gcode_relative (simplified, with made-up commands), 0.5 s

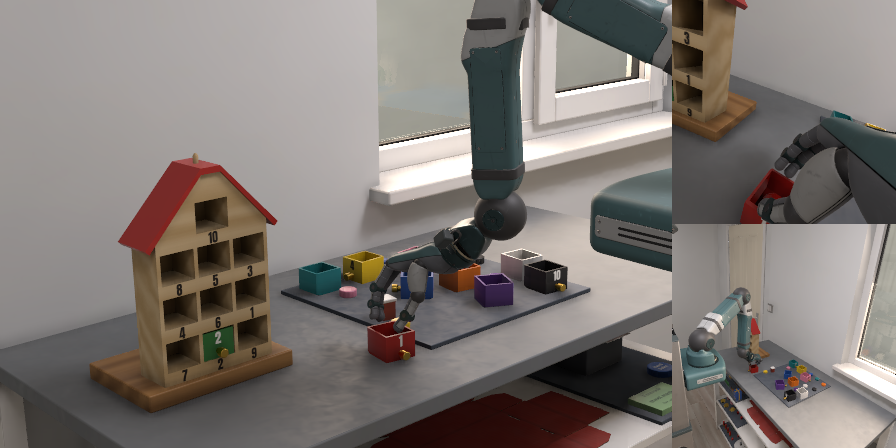R 463 251 61, 8 44 -89, 100 1 10, 36, tips 15 21 124, 21 72 125, 4 74 126. Base. Camera -755 1270 638, 77 -58 -26, -61 -79 -3

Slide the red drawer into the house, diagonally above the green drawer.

G91 G1 X-7.1 Y-22.2 Z4.2 A0.1 B0.1 C-1.6 S60.2
M100 (thumb) -0.1 -11.4 0.0
M100 (index) 0.0 11.5 -0.1
M100 (middle) -0.2 11.6 0.1
